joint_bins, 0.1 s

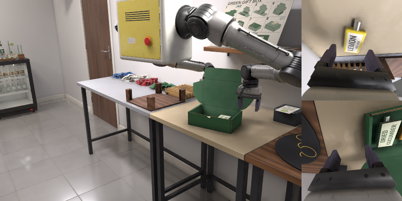R joints 30 62 -63 125 53 -82 48, 339 -293 131, 0 0 -100, -19 98 0, 68. L joints 55 16 -75 58 51 -79 109, 607 143 64, 6 13 -99, -91 41 0, 78. Torso joints 476. Base. Camera -805 -851 540, 64 71 -29, 73 -68 -4

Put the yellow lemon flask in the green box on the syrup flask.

128 128 128 128 128 128 128 185 128 128 128 128 128 128 128 214 128 128 128 128
